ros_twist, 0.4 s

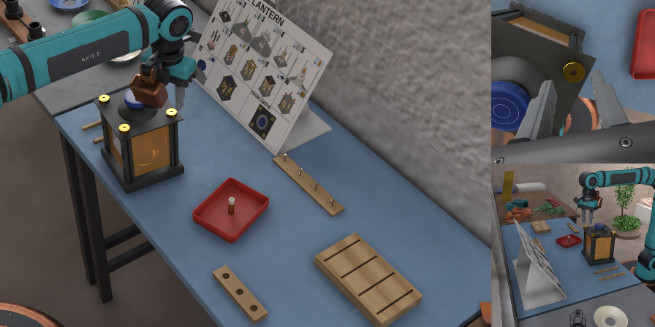R 600 -211 1049, 0 0 -100, 11 -99 0, 36. Base. Camera -427 -956 2105, 63 33 -70, 50 -86 4

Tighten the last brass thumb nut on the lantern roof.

twist: {linear: {x: -0.120, y: 0.057, z: 0.193}, angular: {x: 0.02, y: 0.00, z: 0.36}}
gripper: {position: 0.036}
cmd_vel: {linear: {x: 0.000, y: 0.000}, angular: {z: 0.000}}
